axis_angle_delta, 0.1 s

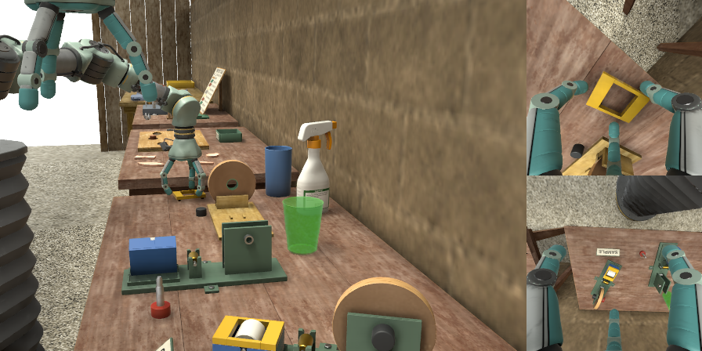R 445 -78 374, 0 0 -100, 0 100 0, 142, tips 0 -82 147, 71 41 147, -71 41 147. L 194 770 29, 0 0 -100, -11 99 0, 84, tips 0 50 147, 44 -25 147, -43 -25 146. Base. Camera 826 -623 420, -27 94 -23, 96 28 0

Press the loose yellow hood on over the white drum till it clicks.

right position: 0.0 0.0 0.0
left position: 0.0 0.0 -1.1; rotation: 0.85 -0.20 -0.48 0.1; gripper: 8.4; thumb: 0.0 0.0 0.0; index: 0.0 0.0 0.0; middle: 0.0 0.0 0.0
base: 0.0 0.0 0.0
